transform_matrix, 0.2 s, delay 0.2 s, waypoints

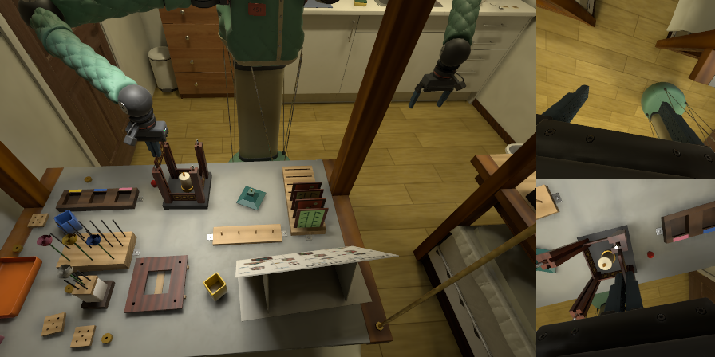R 615 -431 244, 0 0 -100, -10 -100 0, 4. L 478 598 284, 0 0 -100, 0 -100 0, 110. Base. Camera 1317 -161 937, -62 10 -78, 12 99 3
right matrix: 0.995 -0.098 0.000 0.615 -0.098 -0.995 0.001 -0.431 0.000 -0.001 -1.000 0.244; gripper: 0.004
left matrix: 1.000 0.000 0.000 0.478 0.000 -1.000 0.000 0.598 0.000 0.000 -1.000 0.284; gripper: 0.110
base: 0.000 0.000 0.000

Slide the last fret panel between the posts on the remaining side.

right matrix: 0.995 -0.103 0.000 0.615 -0.103 -0.995 0.006 -0.431 -0.001 -0.006 -1.000 0.210; gripper: 0.000
left matrix: 1.000 -0.001 -0.002 0.478 -0.001 -1.000 -0.001 0.598 -0.002 0.001 -1.000 0.284
